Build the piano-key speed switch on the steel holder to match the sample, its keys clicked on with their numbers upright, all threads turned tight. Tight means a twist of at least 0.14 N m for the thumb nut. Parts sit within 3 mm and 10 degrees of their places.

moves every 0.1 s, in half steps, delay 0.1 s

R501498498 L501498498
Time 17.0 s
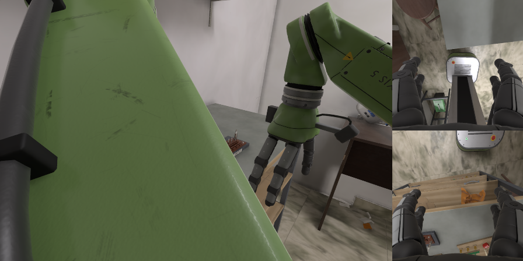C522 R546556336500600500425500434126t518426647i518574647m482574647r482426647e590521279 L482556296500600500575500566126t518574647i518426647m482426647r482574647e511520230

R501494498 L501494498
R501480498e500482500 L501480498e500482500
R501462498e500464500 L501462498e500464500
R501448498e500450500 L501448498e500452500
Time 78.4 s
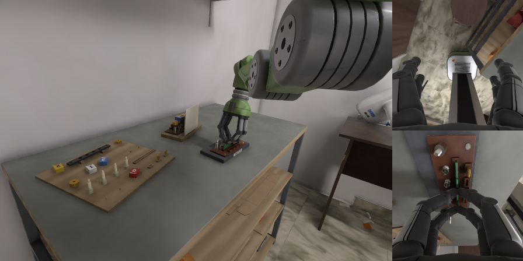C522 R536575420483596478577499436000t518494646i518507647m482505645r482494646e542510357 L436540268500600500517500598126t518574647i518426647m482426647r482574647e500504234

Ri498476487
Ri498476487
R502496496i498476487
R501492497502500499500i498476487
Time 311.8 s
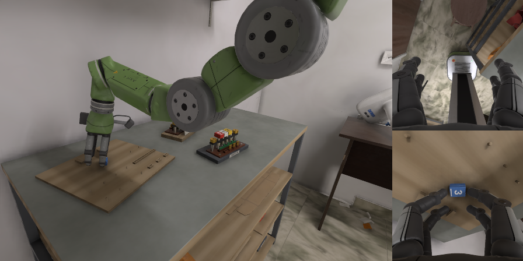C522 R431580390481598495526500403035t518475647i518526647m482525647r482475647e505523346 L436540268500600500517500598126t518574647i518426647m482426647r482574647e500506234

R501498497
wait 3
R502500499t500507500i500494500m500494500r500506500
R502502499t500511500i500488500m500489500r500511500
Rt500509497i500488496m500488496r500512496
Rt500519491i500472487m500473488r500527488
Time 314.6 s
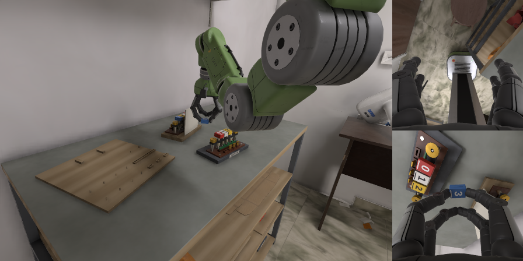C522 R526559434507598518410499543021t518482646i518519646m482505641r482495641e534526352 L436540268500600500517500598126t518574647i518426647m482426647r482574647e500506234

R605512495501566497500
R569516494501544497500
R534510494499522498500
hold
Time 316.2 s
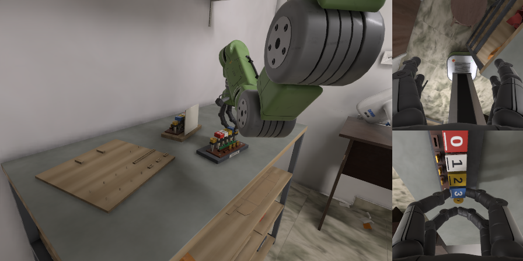C522 R542565433516598515431500572021t518482646i518519646m482505641r482495641e538528351 L436540268500600500517500598126t518574647i518426647m482426647r482574647e500506234

R502506496
R502512496
R501514497
R501516497
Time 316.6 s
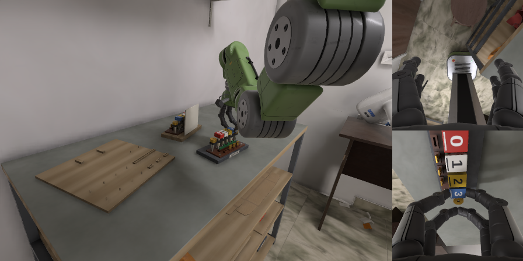C522 R542566433515598515431500572021t518482645i518519646m482505641r482495641e538529351 L436540268500600500517500598126t518574647i518426647m482426647r482574647e500506234

R502518496
R502518496
hold
hold
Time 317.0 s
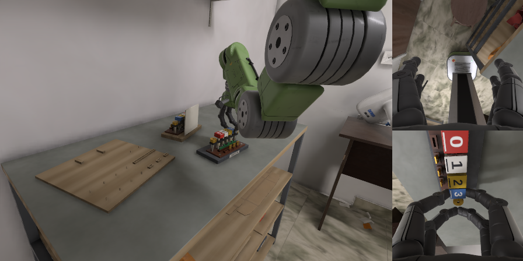C522 R542567433515598515431499572021t518482645i518519645m482505641r482495641e538529351 L436540267500600500517500598126t518574647i518426647m482426647r482574647e500506234

R503510498
R502502496
R501496497
R502488499
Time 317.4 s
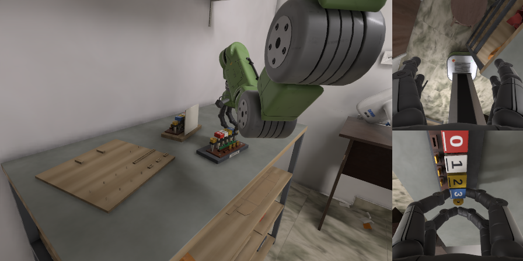C522 R542566433515598514431500572021t518482646i518519645m482505641r482495641e538529351 L436540268500600500517500598126t518574647i518426647m482426647r482574647e500506234

R503486498
R502484496
hold
hold
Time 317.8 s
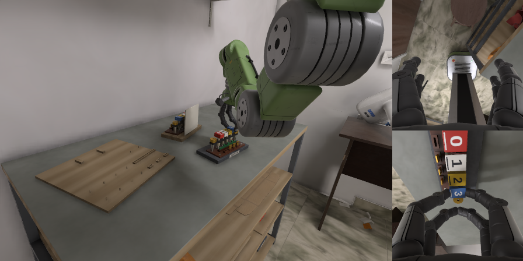C522 R542565433516598514431500572021t518482646i518519646m482505641r482495641e538528351 L436540268500600500517500598126t518574647i518426647m482426647r482574647e500506234

hold
R501498497t500517493i500475489m500485492r500515492
R501504497t500501500i500499500m500499500r500501500
Rt500499500i500501500m500501500r500499500
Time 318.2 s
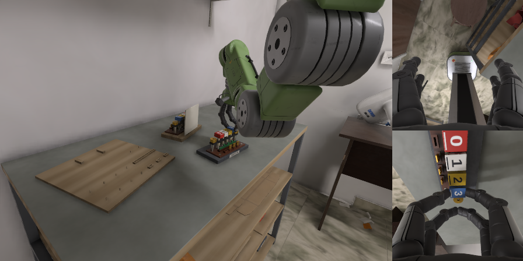C522 R542565433516598515431500572022t518482646i518519646m482505641r482495641e537528351 L436540268500600500517500598126t518574647i518426647m482426647r482574647e500506234

R502504496t500499500i500501500m500501500r500499500
Rt500498499i500501499m500501499r500499499
Rt500498500i500501500m500502500r500498500
Rt500491500i500508500m500514503r500486503
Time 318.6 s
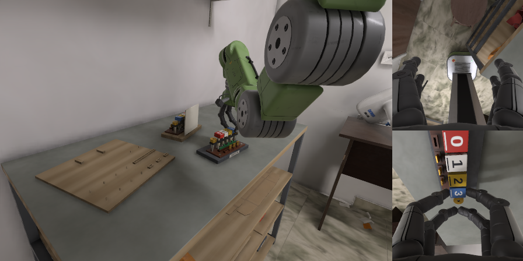C522 R542566433516598515431500572028t518479646i518522646m482508641r482492641e538529351 L436540268500600500517500598126t518574647i518426647m482426647r482574647e500506234

R501496497t500486500i500514500m500523504r500477504
R501490497t500482500i500518500m500527504r500473504
R501484497t500482500i500519500m500526502r500474502
R500472496t500482500i500519500m500524501r500476501
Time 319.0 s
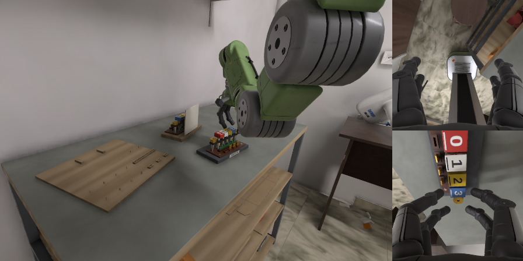C522 R542565433515598515431500572058t518463646i518537646m482530646r482469646e538528351 L436540268500600500517500598126t518574647i518426647m482426647r482574647e500506234

R496458493t500482500i500519500m500522500r500478500
R493442488t500482500i500519500m500521500r500479500
R488432484t500484501i500519500m500520500r500480500
R486430485t500488500i500512500
